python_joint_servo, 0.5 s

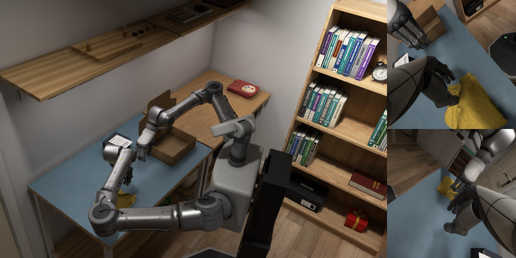R joints 68 78 -70 128 98 -45 -15, 534 -197 913, 0 0 -100, 25 97 0, 34, tips 14 26 135, 25 76 136, 6 76 136, -12 76 132. L joints 73 37 -65 107 87 -76 -17, 566 4 878, 5 29 -95, 16 94 30, 42, tips 14 -22 135, 25 -80 136, 7 -80 136, -12 -80 132. Torso joints 646. Base. Camera -13 1072 2161, 19 -78 -60, -94 -31 10
right.servo_j([1.195, 1.355, -1.216, 2.232, 1.717, -0.793, -0.257])
right.gripper.move(0.034)
right.move_thumb(0.014, 0.026, 0.135)
right.move_index(0.025, 0.076, 0.136)
right.move_middle(0.006, 0.076, 0.136)
right.move_ring(-0.012, 0.076, 0.132)
left.servo_j([1.275, 0.639, -1.138, 1.874, 1.524, -1.334, -0.302])
left.gripper.move(0.042)
left.move_thumb(0.014, -0.022, 0.135)
left.move_index(0.025, -0.080, 0.136)
left.move_middle(0.007, -0.080, 0.136)
left.move_ring(-0.012, -0.080, 0.132)
torso.move(0.646)
base.move(0.000, 0.000, 0.000)

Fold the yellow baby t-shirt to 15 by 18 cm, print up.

right.servo_j([1.196, 1.354, -1.216, 2.233, 1.715, -0.794, -0.253])
left.servo_j([1.238, 0.695, -1.094, 1.897, 1.555, -1.302, -0.343])
left.gripper.move(0.046)
left.move_thumb(0.014, -0.019, 0.135)
left.move_index(0.025, -0.082, 0.136)
left.move_middle(0.007, -0.082, 0.136)
left.move_ring(-0.012, -0.083, 0.132)
